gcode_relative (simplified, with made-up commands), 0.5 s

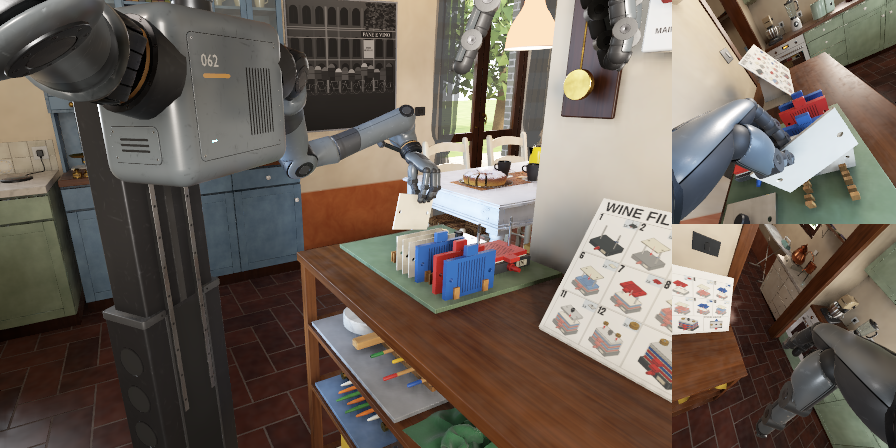R 554 -146 521, 0 0 -100, 100 0 0, 96, tips 17 -13 122, 29 106 123, 6 107 125, -18 107 121. L 269 589 197, 2 -24 -97, -89 44 -13, 0, tips 17 -39 123, 24 -54 125, 6 -54 124, -13 -53 121. Base. Camera 569 -581 499, -42 86 -30, 90 43 -3

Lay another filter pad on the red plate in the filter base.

T2 G91 G1 X31.6 Y28.1 Z23.7 A-15.9 B19.4 C21.6 S0.0
T2 M100 (middle) 0.0 -0.9 1.4
T2 M100 (ring) 0.1 1.3 -1.0
